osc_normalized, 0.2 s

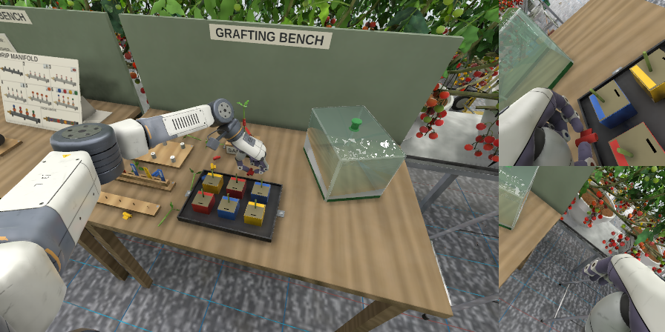R 393 -518 355, 0 0 -100, 100 0 0, 96, tips 15 -12 123, 21 106 124, 4 106 125, -13 107 122, -28 104 102. L 631 144 64, -1 1 -100, -3 100 1, 6, tips 18 -31 107, 18 -61 109, 6 -44 67, -10 -41 60, -22 -40 55. Base. Head 15 45. Camera 129 20 608, 68 18 -71, 26 -97 0

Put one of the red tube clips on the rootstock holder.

[0.000, 0.000, 0.000, 0.000, 0.000, 0.000, -1.00, 0.000, 0.000, 0.000, 0.000, 0.000, 0.000, 0.000, 0.000, 0.000, 0.000, 0.000, 0.000, 0.000, 0.000, 0.000, 0.050, 0.135, 0.077, 0.000, 0.010, 0.180, 0.94, 0.000, 0.000, 0.000, 0.000, 0.000, 0.000, 0.000, 0.000, 0.000, 0.000, 0.000, 0.000, 0.000, 0.000, 0.000, 0.000, 0.000, 0.000, 0.000, 0.000]
